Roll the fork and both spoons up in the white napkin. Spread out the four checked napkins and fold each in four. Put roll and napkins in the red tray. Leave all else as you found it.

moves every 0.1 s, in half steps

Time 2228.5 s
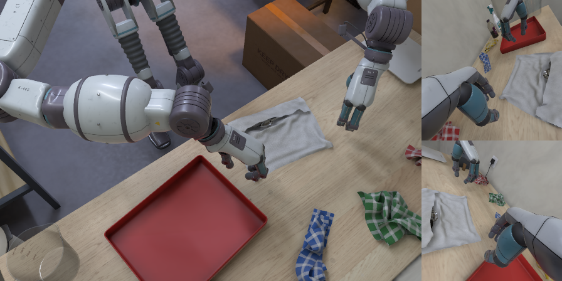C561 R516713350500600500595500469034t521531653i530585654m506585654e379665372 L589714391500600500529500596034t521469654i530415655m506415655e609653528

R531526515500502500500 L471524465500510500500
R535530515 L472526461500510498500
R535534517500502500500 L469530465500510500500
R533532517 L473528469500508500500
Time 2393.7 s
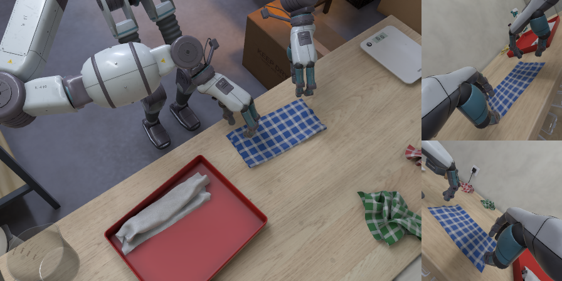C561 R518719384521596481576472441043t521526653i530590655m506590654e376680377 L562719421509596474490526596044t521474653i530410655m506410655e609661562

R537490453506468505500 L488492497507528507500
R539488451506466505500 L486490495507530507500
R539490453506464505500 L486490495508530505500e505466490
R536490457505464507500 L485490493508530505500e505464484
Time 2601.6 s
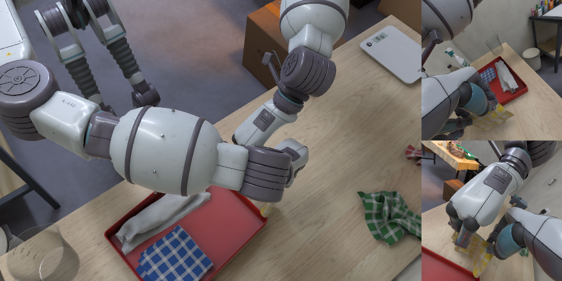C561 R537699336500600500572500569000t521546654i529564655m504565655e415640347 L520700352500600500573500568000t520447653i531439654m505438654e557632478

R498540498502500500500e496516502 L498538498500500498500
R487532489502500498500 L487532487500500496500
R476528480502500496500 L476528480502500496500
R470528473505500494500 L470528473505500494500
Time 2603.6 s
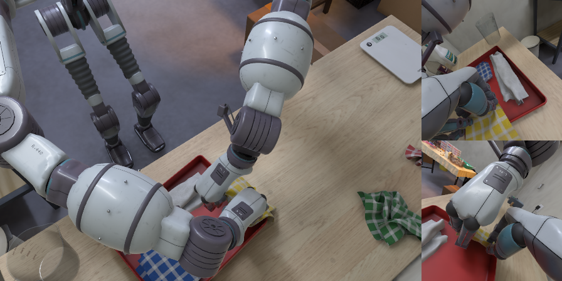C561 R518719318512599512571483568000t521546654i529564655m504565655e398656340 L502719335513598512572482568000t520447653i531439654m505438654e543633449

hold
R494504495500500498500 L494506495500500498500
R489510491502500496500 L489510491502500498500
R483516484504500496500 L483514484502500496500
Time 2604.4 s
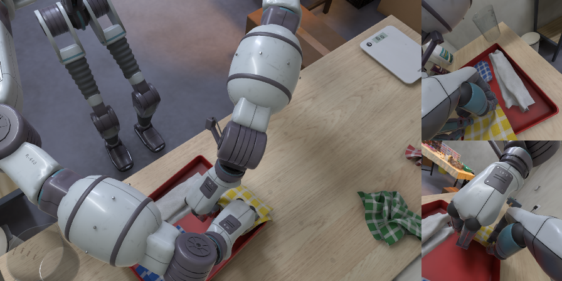C561 R513723314516597516571477567000t521546654i529564655m504565655e394661339 L497723330517597516571477567000t520447653i531439654m505438654e537634440

R478514478505500494500 L478514480505500494500
R476516480507500495500 L476516478505500494500
R476514476507500495500 L476514476507500493500
R476514476507500495500e492512503 L476512476507500493500
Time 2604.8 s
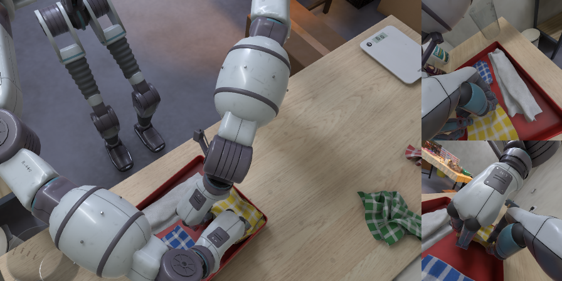C561 R508726309520596520569472566000t521546654i529564655m504565655e392665339 L492726325521596520570471566000t520447653i531439654m505438654e531634433

R478512478507500495500e496510502 L476512478505500492500
R482510482505500494500e494508501 L482510482505500494500
R487508489504500496500 L485506489
R493502493502500498500 L493502493500500498500
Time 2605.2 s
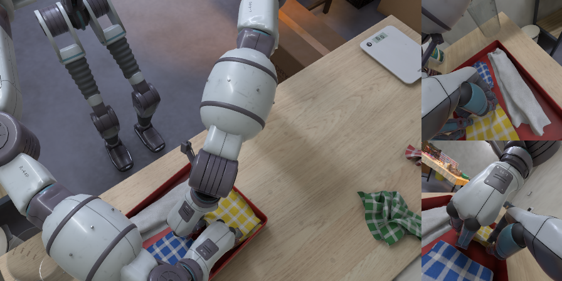C561 R504728305524594524568466565000t521546654i529564655m504564655e391667339 L488728322525594523568466565000t520447653i531439654m505438654e525635427

L498502498500500498500
hold
hold
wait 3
Rt505536485i500477489m502489494 Lt505470486i497519491m501509495
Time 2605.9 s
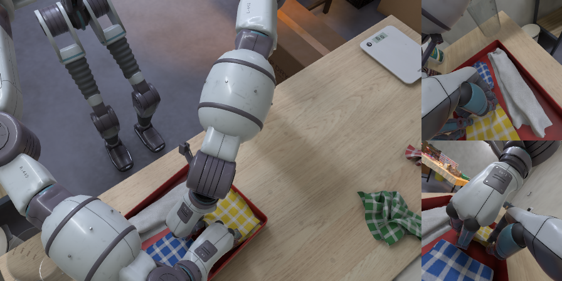C561 R504728305524594524568466565000t521546654i529564655m504564655e391668339 L488729321525594523568465564000t520447653i531439654m505438654e524635426

Rt503522492i501491496m502497497 Lt503484493i498508496m501500498
Rt501502498i501505499m501508499 Lt502505499i499492499m501489500
Rt500492499i500514500m501513499 Lt501516501i499485501m501485501
Rt500489500i500515500m500512500 Lt502518501i500486501m500486501
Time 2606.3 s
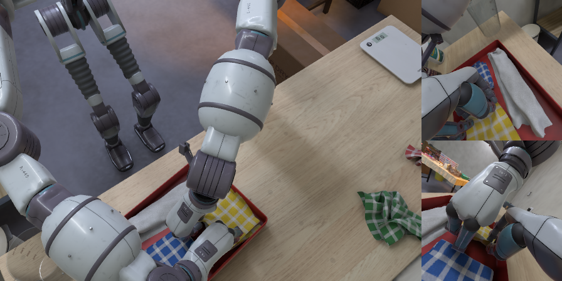C561 R504728305524594524568466565005t522546652i530570655m506572654e391668339 L488729321525594523568466565001t521451652i531432654m506428654e524635426

Ri500510500 Lt501512501i499490501m500493501
Rt500497500i500502499m500502500 Lt500504500
Ri500498499m500499500
Ri500498500 Lt500499500m500501500
R500500498
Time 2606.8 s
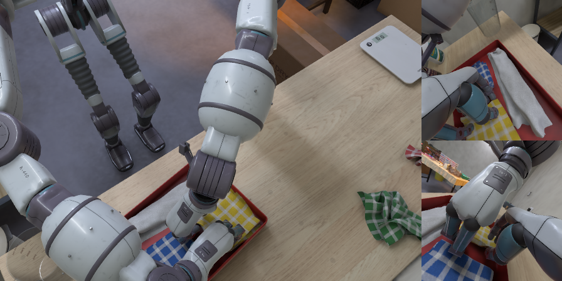C561 R504728305524594524568466565021t522538653i530579654m506579655e391668339 L488729321525594523568465565021t522463653i530422655m506421655e524635426

L498500500
hold
R498500500
L500500498
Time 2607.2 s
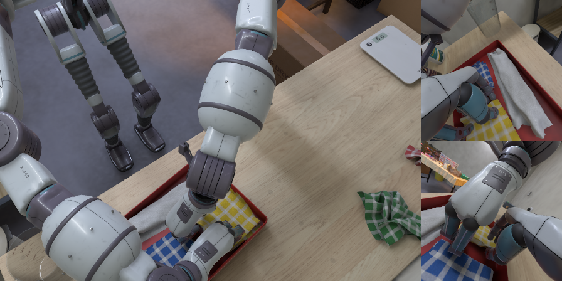C561 R504728305524594524568466565020t522538653i530578655m506578655e391668339 L488729321525594523568465565020t522462653i530422655m506422655e524635426

hold
L498500500
hold
hold
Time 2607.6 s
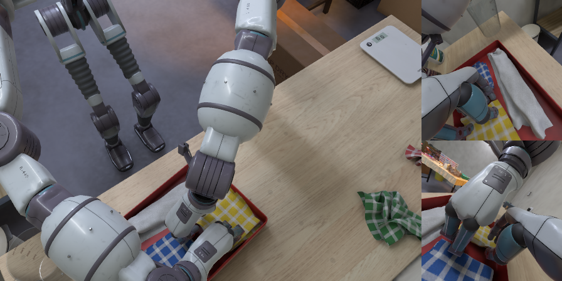C561 R504728305524594524568466565020t522538653i530578655m506578655e391668339 L487729321525594523568465565020t522462653i530422655m506422655e524635426

R493498493 L495496493
R487496487 L487494487
R482492482 L482492482
R482490482 L482492482
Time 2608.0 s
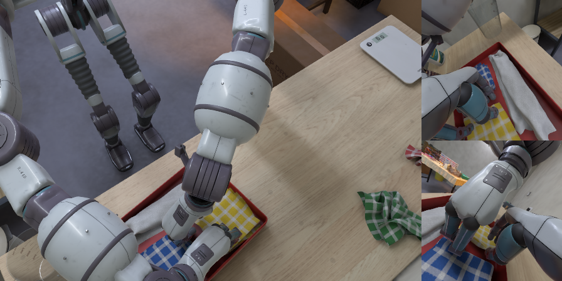C561 R502728303524594524568466565020t522538653i530578655m506578655e390667339 L486728319525594523568466564020t522462653i530422655m506422655e522635424

R484488482498500502500 L481490484498500502500e487494489
R485488485496500504500 L483488486496500504500e493494493
R489484489493500505500 L491484491495500506500e502496502
R495480493493500505500 L496480496493500505500
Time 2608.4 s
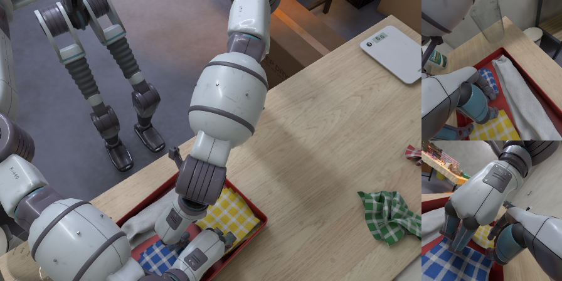C561 R498725299522595521569469565020t522538653i530578655m506578655e388665338 L482725316523595521569468565020t522462653i530422655m506422655e520634423

R498476500495500508500 L500476498493500507500
R500472500495500508500 L500472500493500507500
R500470500493500507500 L500470500493500507500
R500472500493500505500 L500472500493500505500
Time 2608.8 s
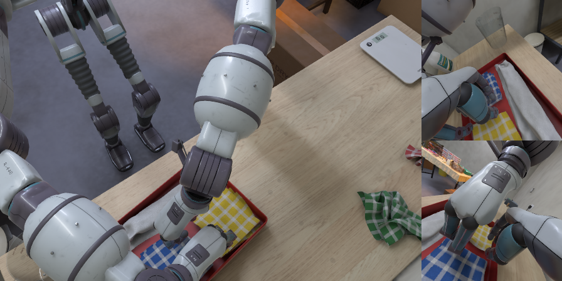C561 R498719299517597517570476567020t522538653i530578655m506578655e387660337 L481720315519597517570475567020t522462653i530422655m506422655e524633426

R500476500493500505500e496472496 L500476500495500506500
R500480500 L498482500498500504500
R500488500 L502490500
L502498500500500502500
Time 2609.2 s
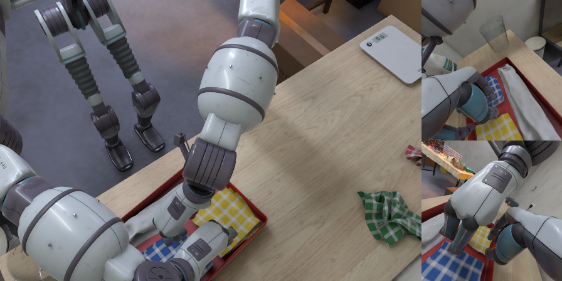C561 R498715299515598514571479567020t522538653i530578655m506578655e387656336 L481715315516598514571478567020t522462653i530422655m506422655e525632428

hold
hold
hold
hold
